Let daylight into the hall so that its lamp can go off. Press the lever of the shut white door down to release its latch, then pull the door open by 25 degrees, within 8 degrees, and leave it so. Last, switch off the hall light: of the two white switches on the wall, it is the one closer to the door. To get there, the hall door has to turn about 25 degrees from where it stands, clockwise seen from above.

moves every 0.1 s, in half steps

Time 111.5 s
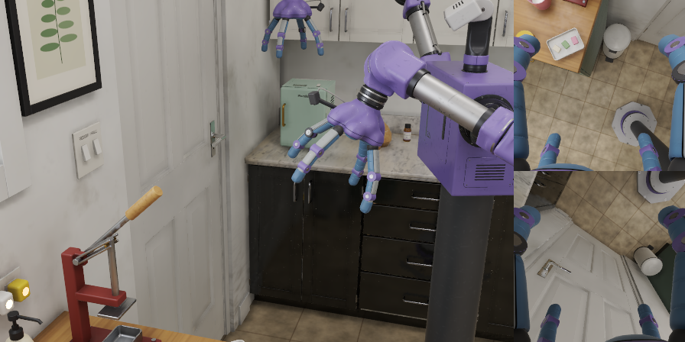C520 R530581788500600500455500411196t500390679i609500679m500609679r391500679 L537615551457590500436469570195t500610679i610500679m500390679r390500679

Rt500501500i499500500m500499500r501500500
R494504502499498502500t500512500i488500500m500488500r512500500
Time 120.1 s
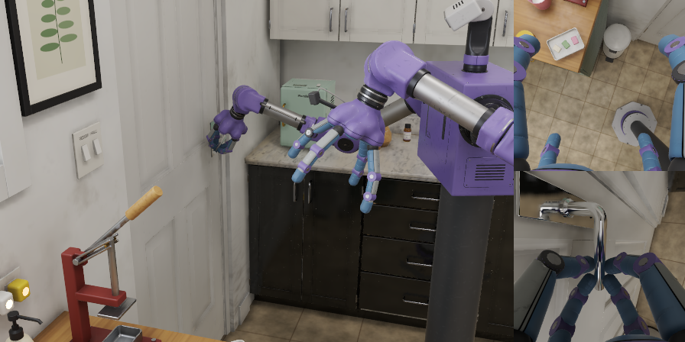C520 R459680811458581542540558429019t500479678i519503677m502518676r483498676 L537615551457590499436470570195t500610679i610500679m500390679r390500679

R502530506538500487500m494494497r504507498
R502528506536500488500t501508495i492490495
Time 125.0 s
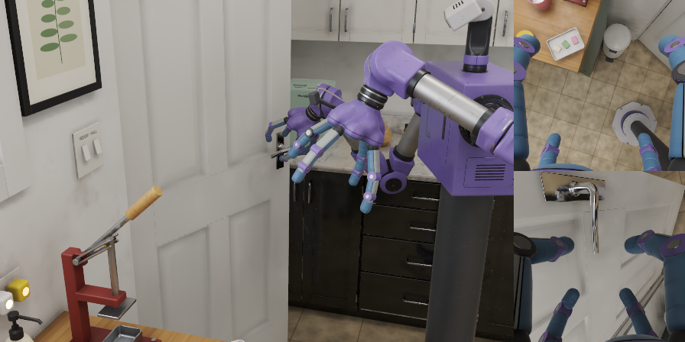C520 R522661755450573547489548413099t500441679i559500679m500559679r441500679 L537615551457590499436470570195t500610679i610500679m500390679r390500679

hold
R501500502502500501500
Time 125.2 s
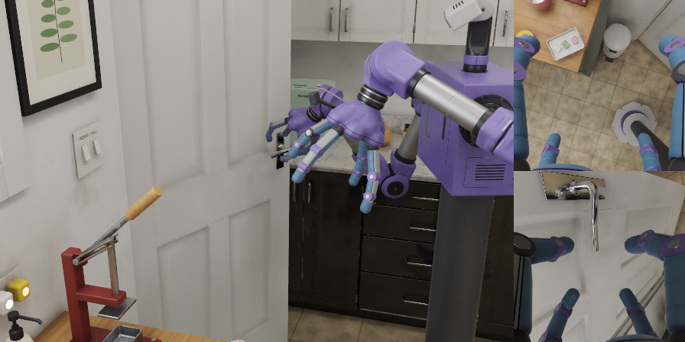C520 R522661754450572548489549414099t500441679i559500679m500559679r441500679 L537615551457590499436470570195t500610679i610500679m500390679r390500679

hold
hold
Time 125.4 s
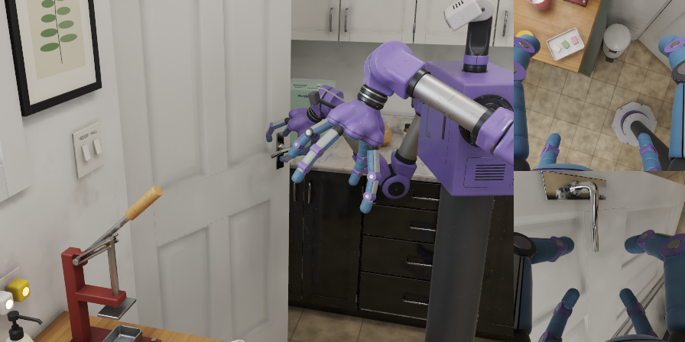C520 R522661755450572548489550414100t500441679i559500679m500559679r441500679 L537615551457590499436470570195t500610679i610500679m500390679r390500679

R500500500
hold
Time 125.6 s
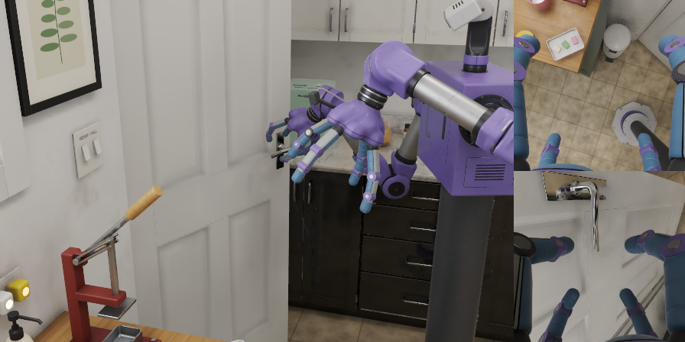C520 R522661755450572548489550414100t500441679i559500679m500559679r441500679 L537615551457590500436469570195t500610679i610500679m500390679r390500679

hold
Lt500493503i496500502m500504502r504500502
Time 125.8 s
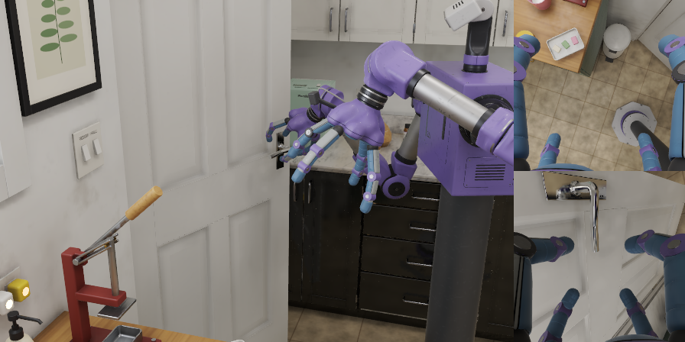C520 R522661754450572548489550414100t500441679i559500679m500559679r441500679 L537615551457590500436469570195t500610679i610500679m500390679r390500679

Lt500459512i478498509m500522509r522499509
Lt500420509i451497512m499549513r549498512
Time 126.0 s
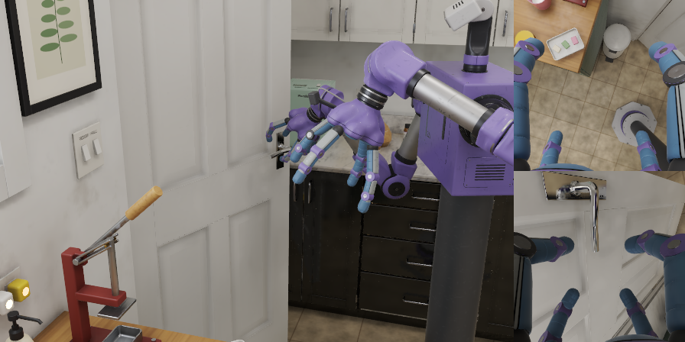C520 R522661754450572548489550414100t500441679i559500679m500559679r441500679 L537615551457590500436469570167t500587687i600499684m500400684r400500684

Lt500393491i436495509m499564509r564497509
Lt500401469i445496504m499555504r555497504
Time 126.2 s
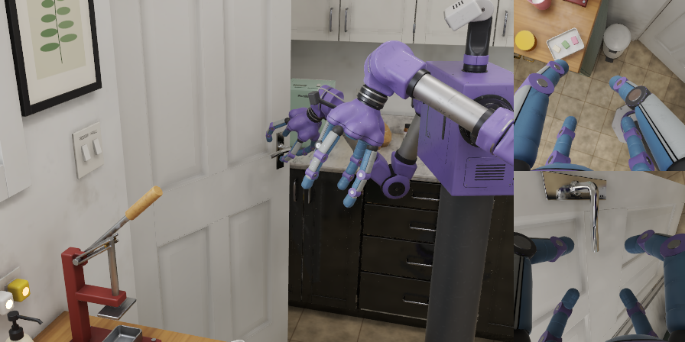C520 R522661755450572548489550414100t500441679i559500679m500559679r441500679 L537615551457590500436469570055t500515685i559496691m499441692r441498691

Lt500438471m500532499
Lt500473482i486499499r514499499
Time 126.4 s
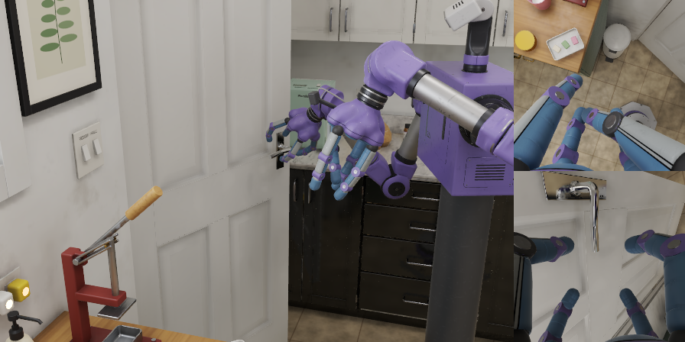C520 R522661755450572548489550414100t500441679i559500679m500559679r441500679 L537615551457590500436469570000t500476663i540495691m499460691r460496691

Lt500495496i494500498m500506498r506500498
Lt500507505i491502491m500516489r512501490
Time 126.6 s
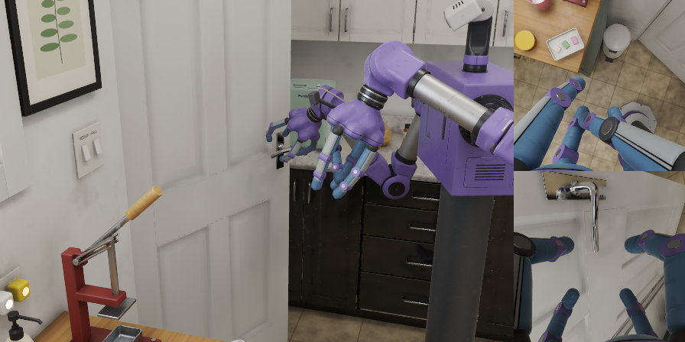C520 R522661755450572548489550414100t500441679i559500679m500559679r441500679 L537615551457590500436469570000t500473661i536495690m499464690r464496690

Lt500517512i491504472m501509470r508503470
Lt500522514i497505451m501505451r505503451
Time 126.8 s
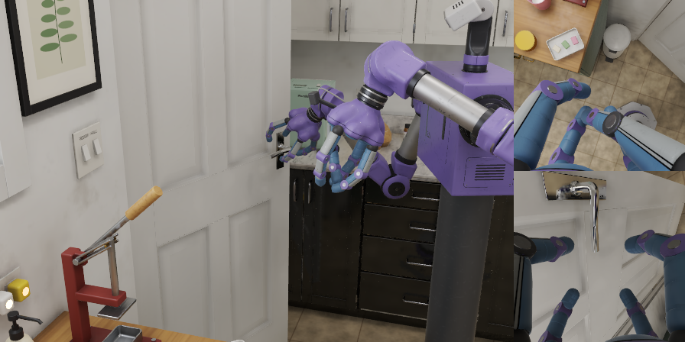C520 R522661755450572548489550414100t500441679i559500679m500559679r441500679 L537615551457590500436469570000t500478665i527496681m499472681r475497680

Lt500517512i505504456m501498453r495503455
Lt500513508i510502473m501499464r489501474
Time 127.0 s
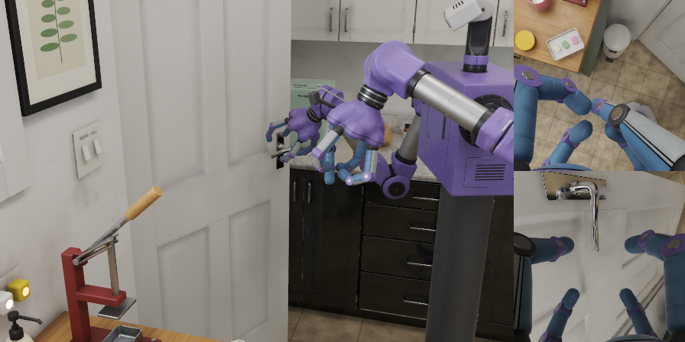C520 R522661755450572548489550414100t500441679i559500679m500559679r441500679 L537615551457590500436469570002t500495676i528500641m500473640r474500639

Lt500507504m500494490r492500492
Li505500497m500494497r494500497
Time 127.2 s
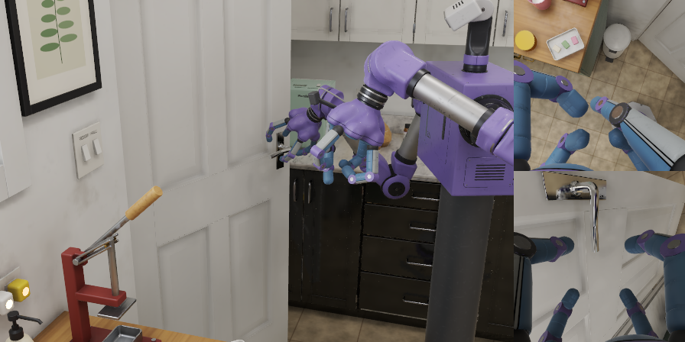C520 R522661755450572548489550414100t500441679i559500679m500559679r441500679 L537615551457590500436469570010t500497677i532500636m500468634r468500636

Li503500496m500497498r497500496
L496500499502500499500
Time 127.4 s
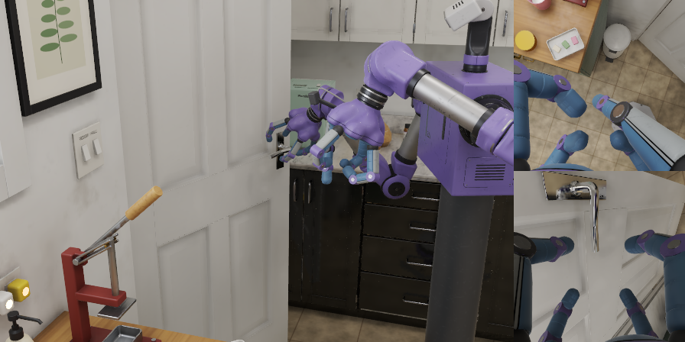C520 R522661755450572548489550414100t500441679i559500679m500559679r441500679 L537615551457590500436469570014t500500679i534500634m500466633r466500633

L489498499506502500500
L477498500513506501500i500500499
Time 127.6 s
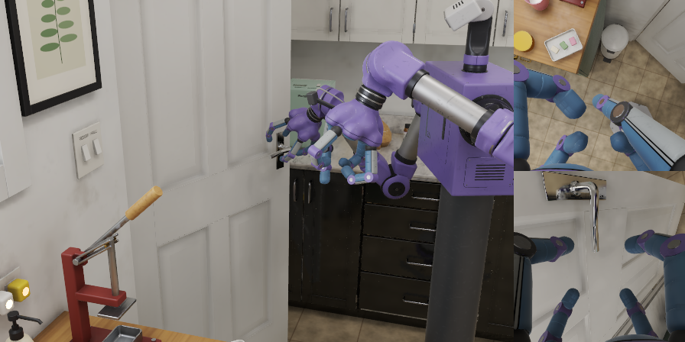C520 R522661755450572548489550414100t500441679i559500679m500559679r441500679 L536614551457590503437467570015t500500679i535500633m500466632r466500632

L465498500519508501500
L456498498526508503500
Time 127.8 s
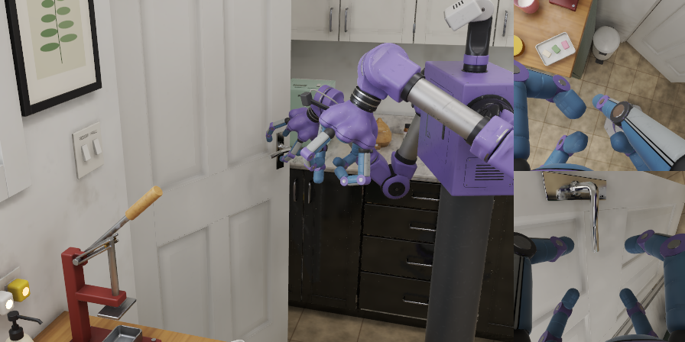C520 R522661755450572548489550414100t500441679i559500679m500559679r441500679 L532614551456589511439461569015t500500679i534500632m500466632r466500632

L449496498530508504500
L446496501533508505500
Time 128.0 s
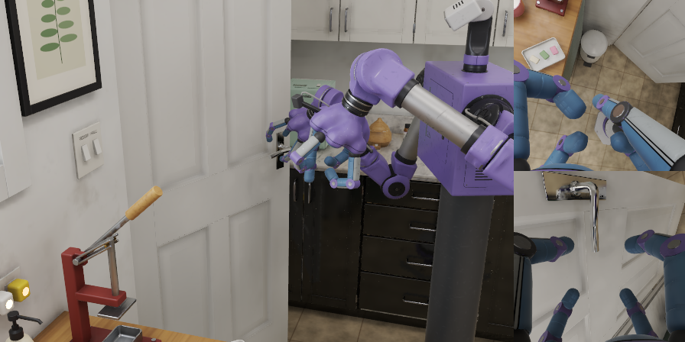C520 R523661755450572548489550414100t500441679i559500679m500559679r441500679 L526614551456587523442453566015t500500679i534500632m500466632r466500632

L444496501533506507500
L445496503532504510500
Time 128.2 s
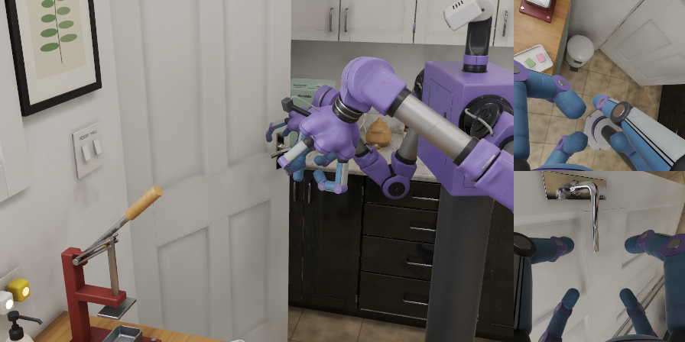C520 R522661754450572548489550414100t500441679i559500679m500560679r441500679 L522613552455583532444446562015t500500679i534500632m500466632r466500632

L447496505530502510500
L445498505530502510500
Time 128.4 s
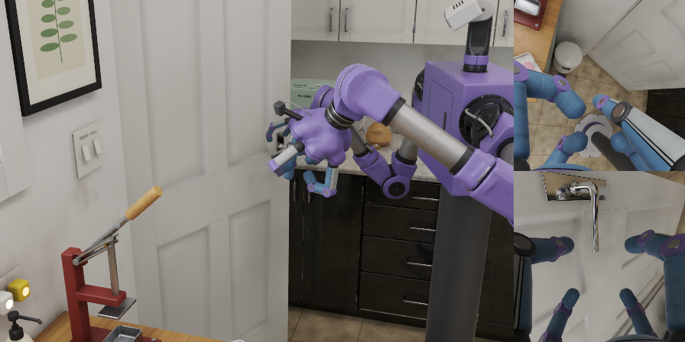C520 R523661755450572548489550414100t500441679i559500679m500559679r441500679 L517613552453578541446437556015t500500679i534500632m500466632r466500632

L445500505530500510500
L450500506530498510500
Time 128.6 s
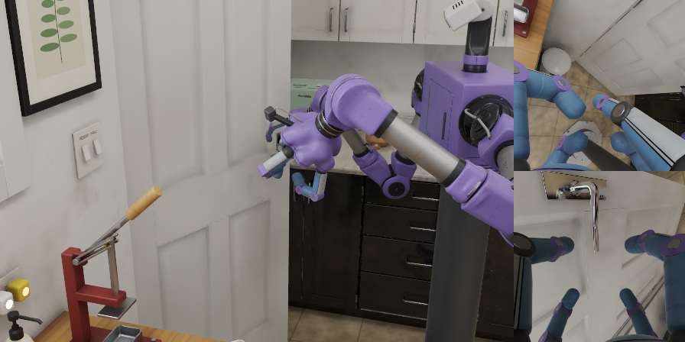C520 R522661754450572548489550414100t500441679i559500679m500560679r441500679 L509613553450569551449428547015t500500679i534500632m500466632r466500632

L452500508529496513500
R500500500 L450502508527494513500
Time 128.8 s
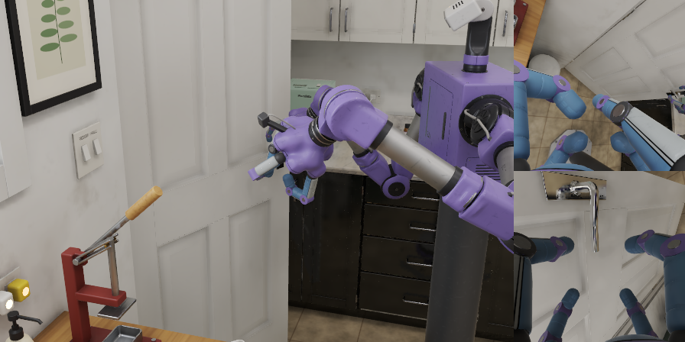C520 R522661754450572548489550414100t500441679i559500679m500560679r441500679 L504612554446562557452422539015t500500679i534500632m500466632r466500632

L453502509527492513500
L453502509527490513500
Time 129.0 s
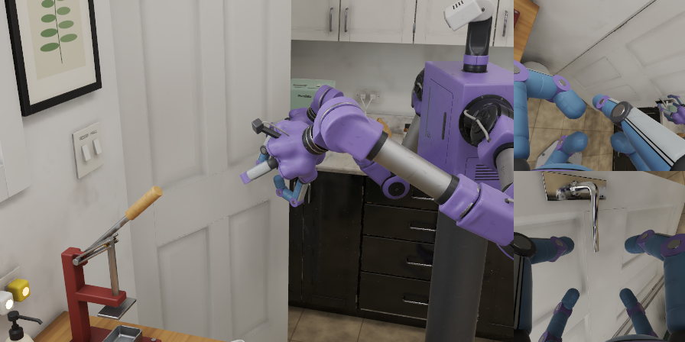C520 R522661755450572548489550414100t500441679i559500679m500560679r441500679 L499612556442554561454416530015t500500679i534500632m500466632r466500632

L455502509527488513500
L459504510527486513500
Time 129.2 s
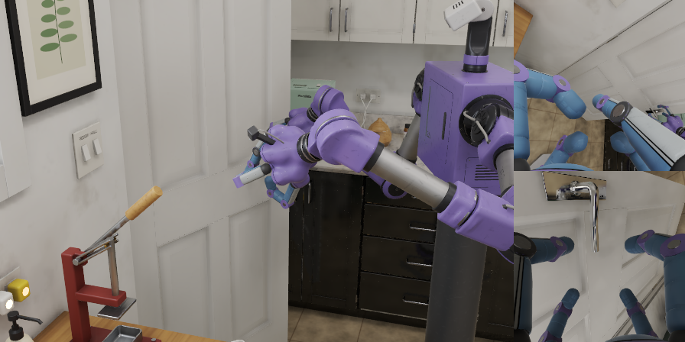C520 R523661755450572548489550414100t500441679i559500679m500560679r441500679 L494612556437545564457412520015t500500679i534500632m500466632r466500632

L461506509525484514500
L465506508523480516500
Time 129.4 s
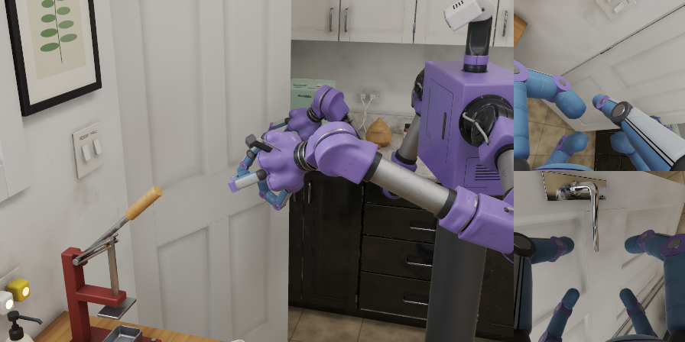C520 R523661755450572548489550414100t500441679i559500679m500560679r441500679 L490613557431536563460409509015t500500679i534500632m500466632r466500632

L467506509524476518500
L473510508524474518500
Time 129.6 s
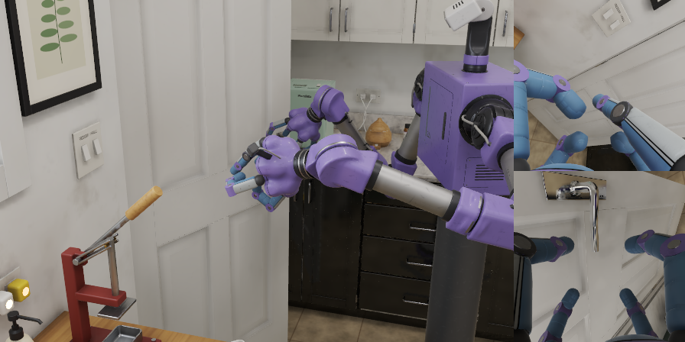C520 R522661754450572548489550414100t500441679i559500679m500560679r441500679 L488613558426529561464407501015t500500679i534500632m500466632r466500632

L479512506524470518500
L485514504522470519500
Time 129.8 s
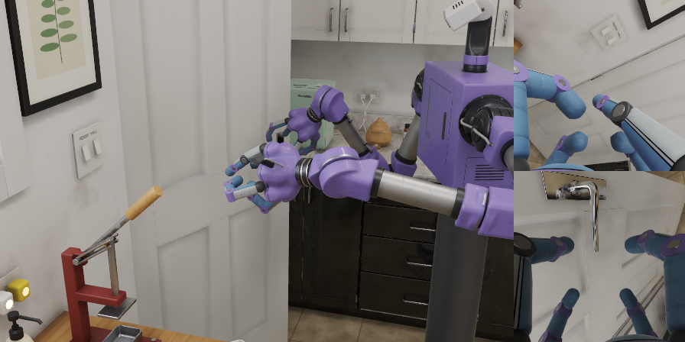C520 R522661754450572548489550414100t500441679i559500679m500560679r441500679 L485614558419519555471405489015t500500679i534500632m500465632r466500632

L491514507518470518500
L493512506515474516500
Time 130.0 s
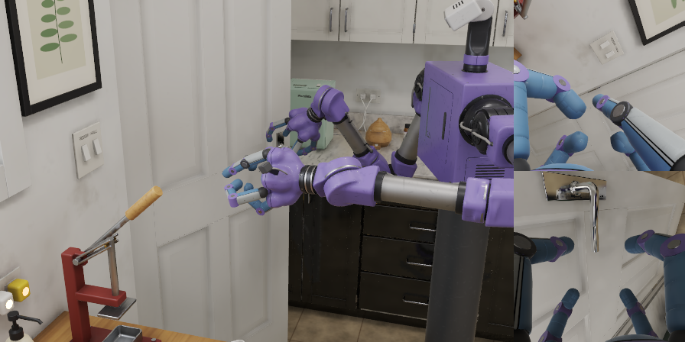C520 R522661755450572548489550414100t500441679i559500679m500560679r441500679 L483615558411508545480404478015t500500679i534500632m500465632r466500632

L497508505515478515500
L497508505514478513500
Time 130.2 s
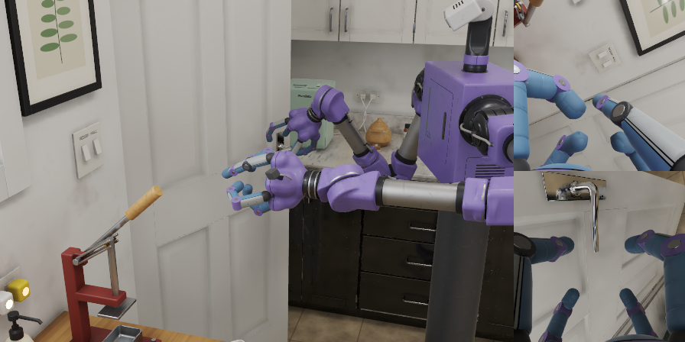C520 R523661755450572548489550414100t500441679i559500679m500560679r441500679 L483616558407501538487405472015t500500679i534500632m500465632r466500632

L493510506513480511500
L490510509513482511500
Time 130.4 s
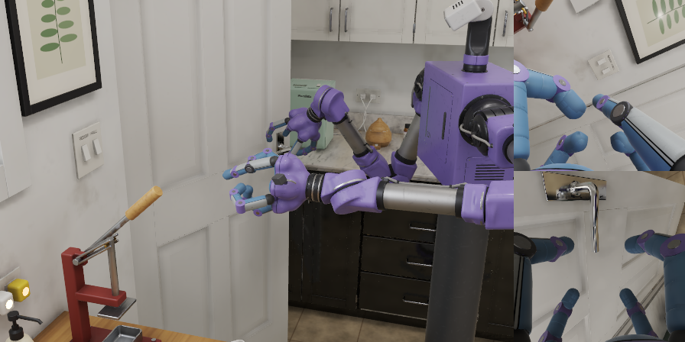C520 R523661755450572548489550414100t500441679i559500679m500560679r441500679 L484616558405497532492406467015t500500679i534500632m500465632r466500632

L484508511515482510500
L479510521517480508500
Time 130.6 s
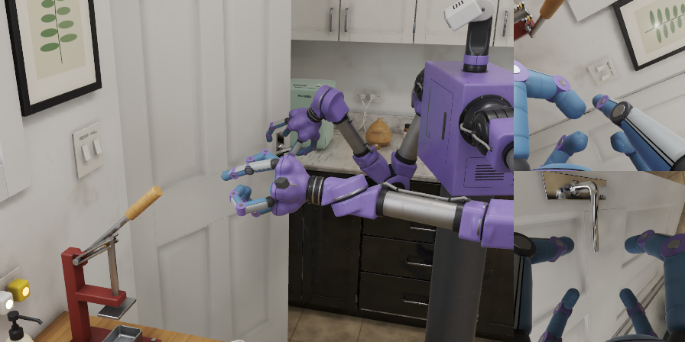C520 R522661755450572548489550414100t500441679i559500679m500560679r441500679 L483616556404493527496407464015t500500679i534500632m500465632r466500632

L478512531521480507500
L473516537522482504500
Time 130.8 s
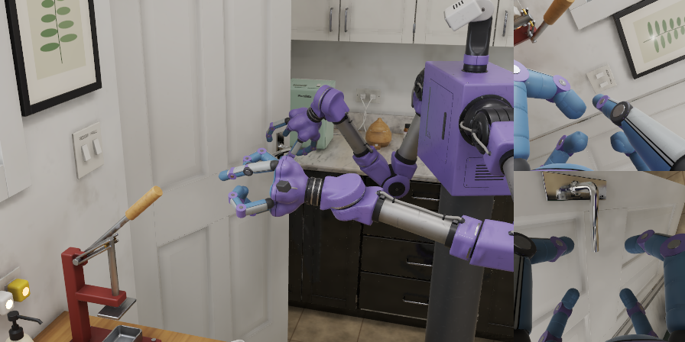C520 R523661754450572548489550414100t500441679i559500679m500560679r441500679 L482616556403490523500408460015t500500679i534500632m500465632r466500632

L469514544521484502500
L463512544520486498500
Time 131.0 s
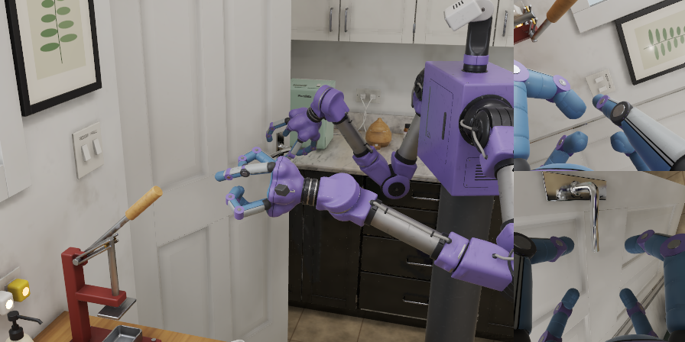C520 R523661755450572548489550414100t500441679i559500679m500560679r441500679 L478617559402488516503411454015t500500679i534500632m500465632r466500632

L456508542518490497500
L448506542517492495500
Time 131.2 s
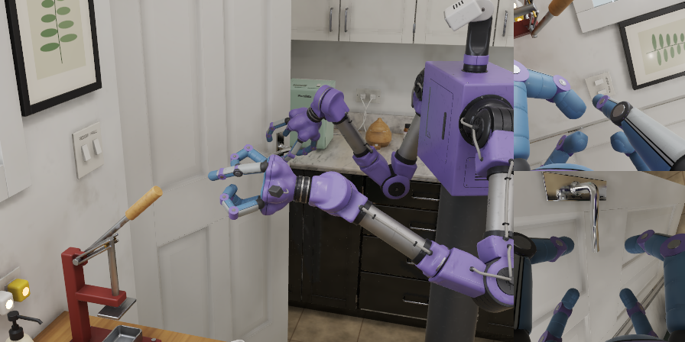C520 R523661755450572548489550414100t500441679i559500679m500560679r441500679 L475618562402488513504414450015t500500679i534500632m500465632r466500632

L443504541515494494500
L437502541514498492500
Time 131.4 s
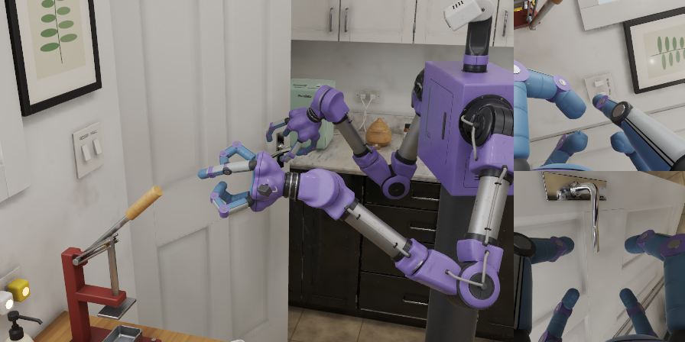C520 R523661755450572548489550414100t500441679i559500679m500560679r441500679 L467618567401490510503417444015t500500679i534500632m500465632r466500632

L426502546512500490500
L410502557511504487500
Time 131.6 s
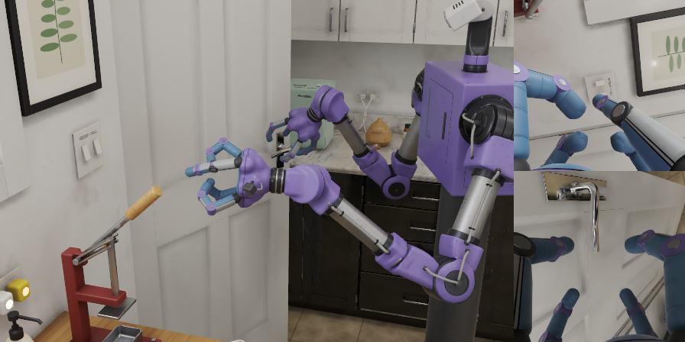C520 R523661755450572548489550414100t500441679i559500679m500560679r441500679 L461618571401492510500419441015t500500679i534500632m500465632r466500632

L400502566510506485500
L395500570508508483500
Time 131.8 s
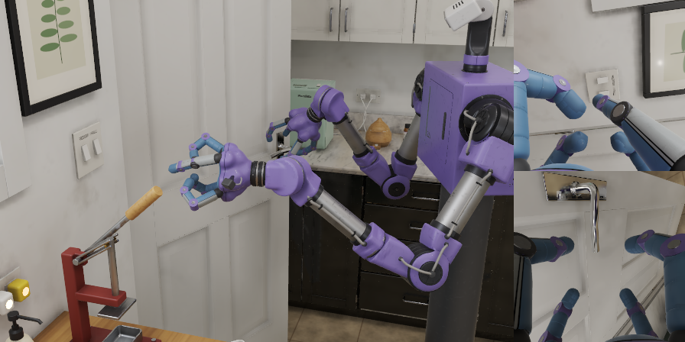C520 R523661755450572549489550414100t500441679i559500679m500560679r441500679 L448619580401499513493422438015t500500679i534500632m500465632r466500632

L396500574507510481500
L398498573505512480500
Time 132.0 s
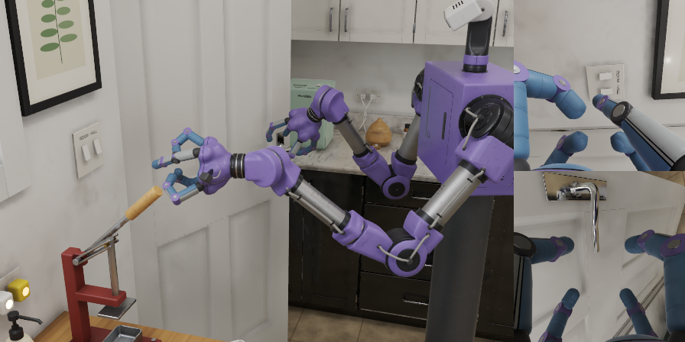C520 R523661755450572548489550414100t500441679i559500679m500560679r441500679 L437619588402505517485424436015t500500679i534500632m500465632r466500632

L398500573503512480500
L402500572502512479500
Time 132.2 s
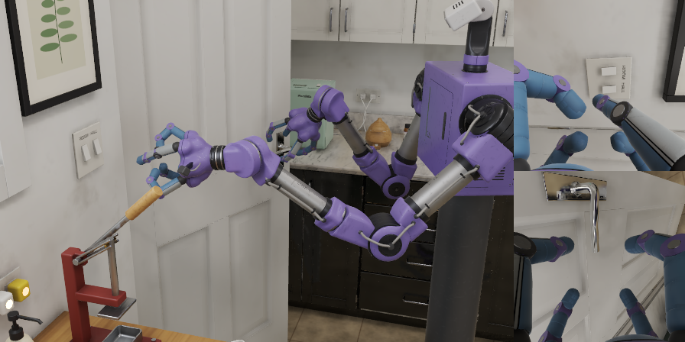C520 R523661755450572548489550414100t500441679i559500679m500560679r441500679 L426619596403511522477426437015t500500679i534500632m500465632r466500632

L409500568502510479500
L423498558501508481500
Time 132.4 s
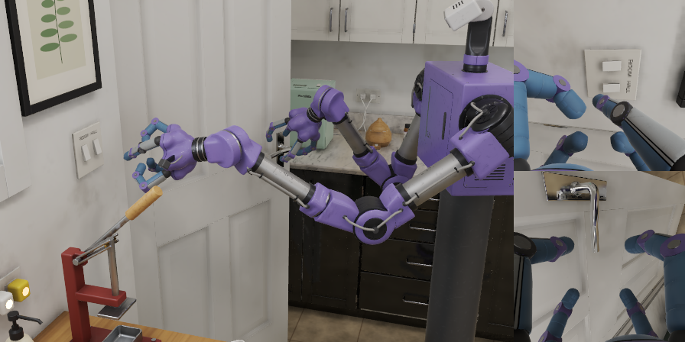C520 R523661755450572548489550414100t500441679i559500679m500560679r441500679 L417619604405518526469428437015t500500679i534500632m500465632r466500632

L437500549502506485500
L454500536501506487500
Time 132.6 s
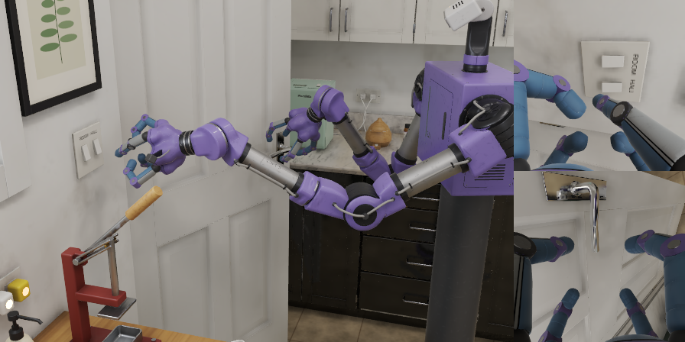C520 R523661755450572548489550414100t500441679i559500679m500560679r441500679 L412619609407522529465430438015t500500679i534500632m500465632r466500632

L469502521499504490500
L483502507
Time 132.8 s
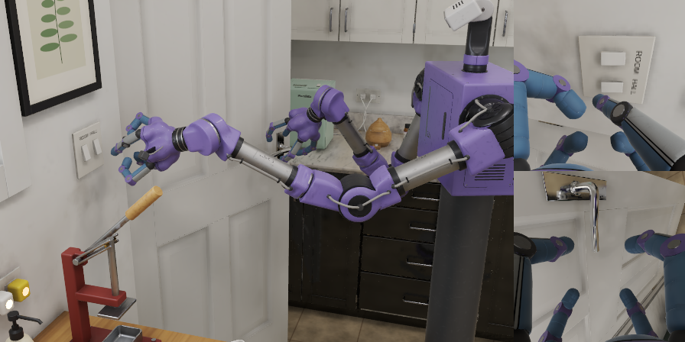C520 R523661755450572548489550414100t500441679i559500679m500560679r441500679 L408619612408526531460431439015t500500679i534500632m500465632r466500632

L494502500
hold
hold
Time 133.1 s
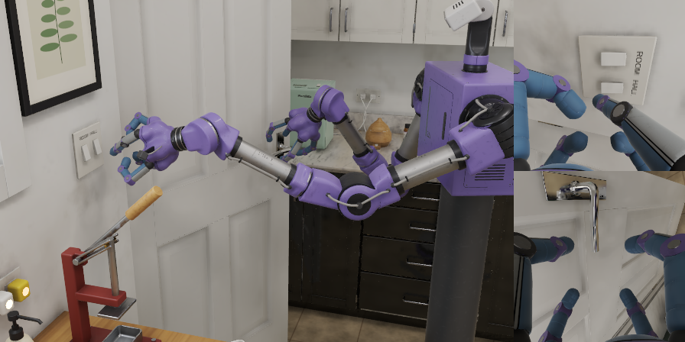C520 R522661755450572548489550414100t500441679i559500679m500560679r441500679 L408619612408526530461431439015t500500679i534500632m500465632r466500632

hold
L499502496
L498502494
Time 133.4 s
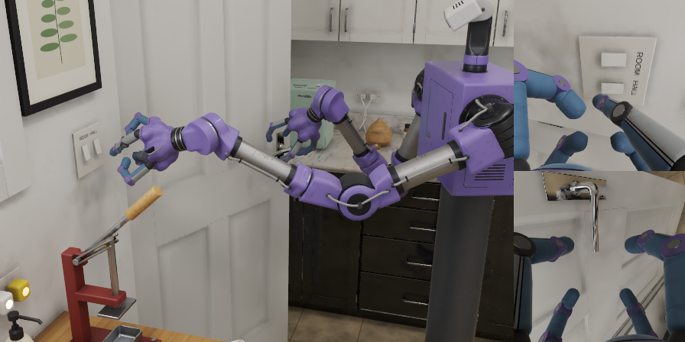C520 R523661755450572548489550414100t500441679i559500679m500560679r441500679 L407619612408526530461431439015t500500679i534500632m500465632r466500632

hold
hold
